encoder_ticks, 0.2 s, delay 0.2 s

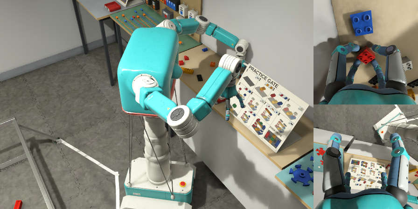R joints 86 75 -50 111 -68 110 142, 384 -294 409, -1 0 -100, -15 99 0, 126, tips 0 -73 123, 72 0 123, 0 72 123, -72 0 123. L joints 46 62 -61 74 -101 70 -70, 480 461 18, 0 0 -100, 2 -100 0, 43, tips 0 28 123, 29 0 124, 0 -28 123, -28 0 123. Torso joints 502. Base. Camera 329 -1361 1375, -16 72 -67, 98 18 -5
3029,2898,1475,3311,1278,3296,3668,126,0,-73,123,72,0,123,0,72,123,-72,0,123,2567,2759,1354,2885,902,2847,1253,43,0,28,123,29,0,124,0,-28,123,-28,0,123,502,0,0,2048

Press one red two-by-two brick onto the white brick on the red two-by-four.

3029,2898,1475,3311,1278,3296,3668,126,0,-73,123,72,0,123,0,72,123,-72,0,123,2567,2759,1354,2886,902,2847,1253,29,0,20,123,19,0,123,0,-21,123,-19,0,123,502,0,0,2048
